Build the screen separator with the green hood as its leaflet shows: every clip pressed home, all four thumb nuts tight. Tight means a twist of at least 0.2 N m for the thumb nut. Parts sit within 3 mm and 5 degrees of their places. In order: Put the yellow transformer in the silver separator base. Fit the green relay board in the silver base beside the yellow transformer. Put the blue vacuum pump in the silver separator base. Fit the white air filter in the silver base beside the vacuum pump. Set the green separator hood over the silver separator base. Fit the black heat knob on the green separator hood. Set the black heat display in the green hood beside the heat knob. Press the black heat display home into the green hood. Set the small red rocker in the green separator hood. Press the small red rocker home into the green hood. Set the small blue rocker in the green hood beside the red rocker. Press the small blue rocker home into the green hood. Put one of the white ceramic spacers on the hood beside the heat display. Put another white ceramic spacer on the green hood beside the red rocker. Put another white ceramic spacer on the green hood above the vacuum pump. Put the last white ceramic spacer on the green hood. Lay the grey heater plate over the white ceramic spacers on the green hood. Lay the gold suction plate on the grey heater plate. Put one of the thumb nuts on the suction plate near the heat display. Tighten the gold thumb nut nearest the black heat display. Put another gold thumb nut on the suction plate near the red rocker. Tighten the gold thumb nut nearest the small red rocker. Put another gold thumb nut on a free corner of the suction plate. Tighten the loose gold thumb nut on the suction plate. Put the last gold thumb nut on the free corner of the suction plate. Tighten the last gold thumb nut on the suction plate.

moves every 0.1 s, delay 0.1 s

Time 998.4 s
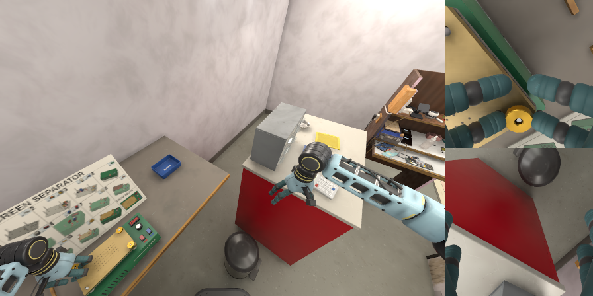C543 R565631322501600500400501500111t519434631i519566631m481566631r481434631e618578266 L373672270501600491402499479010t519513607i519487606m481483609r481518609e398597205 E500543

L491499500500564500500
L491499502500563500500
L493499502500555500500
L495499502500544500500
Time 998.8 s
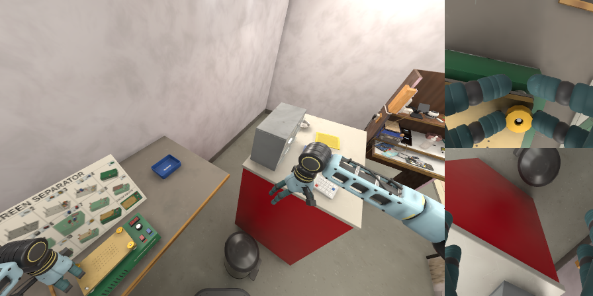C543 R565631322501600500400501500111t519434631i519566631m481566631r481434631e618578266 L369672270495600492416500554010t519513607i519487606m481483609r481518609e390587205 E500543

L497499501500529500500
L499499500
hold
hold
